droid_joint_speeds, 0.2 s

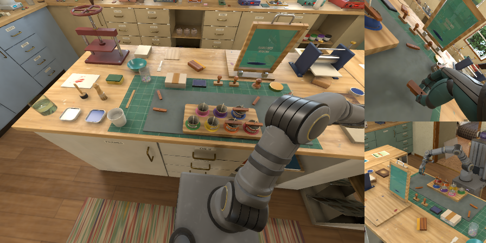R joints 11 32 -54 95 69 61 -90, 421 -323 60, 0 0 -100, 100 0 0, 12, tips 12 27 104, 20 50 105, 5 51 105. Torso joints 470. Base. Head 6 54. Camera 12 165 572, 58 6 -81, 10 -99 0

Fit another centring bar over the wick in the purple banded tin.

[-0.98, -0.70, -0.36, 0.50, -0.56, -0.42, 0.55, 1.00, 0.000, -0.006, 0.001, 0.000, 0.000, 0.000, 0.000, 0.000, 0.000, -0.003, 0.000, 0.000, 0.00, 0.00, 0.00]
